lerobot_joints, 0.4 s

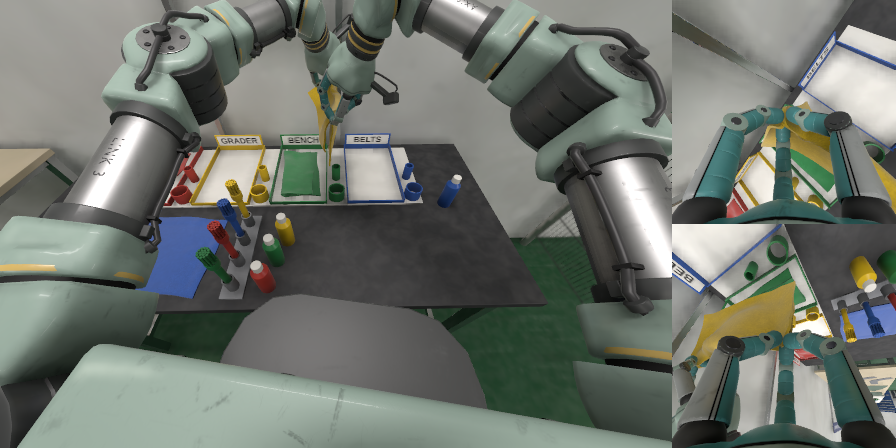R joints 103 5 -80 66 -114 97 85, 605 87 1129, 23 36 -91, -64 76 14, 1, tips 0 -11 145, 6 4 142, -4 6 141. L joints 105 11 -102 40 -105 65 -97, 812 120 1130, 66 -13 -74, -32 -94 -12, 4, tips 0 12 144, 7 -4 143, -8 -6 143. Torso joints 356. Base. Head 8 52. Camera 102 11 1384, 60 9 -79, 14 -99 0
{"right_j1.pos": 103.0, "right_j2.pos": 5.3, "right_j3.pos": -79.6, "right_j4.pos": 66.0, "right_j5.pos": -114.4, "right_j6.pos": 96.6, "right_j7.pos": 84.9, "right_grip.pos": 1, "right_thumb_x.pos": 0.0, "right_thumb_y.pos": -10.9, "right_thumb_z.pos": 144.5, "right_index_x.pos": 6.3, "right_index_y.pos": 4.0, "right_index_z.pos": 142.2, "right_middle_x.pos": -4.1, "right_middle_y.pos": 5.7, "right_middle_z.pos": 141.3, "left_j1.pos": 105.4, "left_j2.pos": 10.7, "left_j3.pos": -101.9, "left_j4.pos": 39.7, "left_j5.pos": -105.2, "left_j6.pos": 65.2, "left_j7.pos": -97.0, "left_grip.pos": 3, "left_thumb_x.pos": 0.0, "left_thumb_y.pos": 11.6, "left_thumb_z.pos": 144.2, "left_index_x.pos": 7.3, "left_index_y.pos": -4.3, "left_index_z.pos": 143.0, "left_middle_x.pos": -8.1, "left_middle_y.pos": -6.1, "left_middle_z.pos": 142.6, "t1.pos": 356.4, "forward.pos": 0.0, "left.pos": 0.0, "turn_left.pos": 0.0, "pan.pos": 8.1, "tilt.pos": 52.0}

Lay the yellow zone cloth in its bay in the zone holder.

{"right_j1.pos": 103.0, "right_j2.pos": 5.4, "right_j3.pos": -79.6, "right_j4.pos": 66.2, "right_j5.pos": -114.4, "right_j6.pos": 96.6, "right_j7.pos": 85.0, "right_grip.pos": 2, "right_thumb_x.pos": 0.0, "right_thumb_y.pos": 5.9, "right_thumb_z.pos": 134.5, "right_index_x.pos": -11.3, "right_index_y.pos": -6.0, "right_index_z.pos": 129.2, "right_middle_x.pos": 9.1, "right_middle_y.pos": -4.8, "right_middle_z.pos": 130.6, "left_j1.pos": 105.5, "left_j2.pos": 10.8, "left_j3.pos": -101.9, "left_j4.pos": 40.0, "left_j5.pos": -105.3, "left_j6.pos": 65.1, "left_j7.pos": -96.8, "left_grip.pos": 2, "left_thumb_x.pos": 0.0, "left_thumb_y.pos": -4.7, "left_thumb_z.pos": 134.8, "left_index_x.pos": -11.2, "left_index_y.pos": 6.5, "left_index_z.pos": 129.2, "left_middle_x.pos": 9.0, "left_middle_y.pos": 5.4, "left_middle_z.pos": 130.0, "t1.pos": 356.5, "forward.pos": -7.6, "left.pos": 117.3, "turn_left.pos": -0.5, "pan.pos": 8.0, "tilt.pos": 52.0}
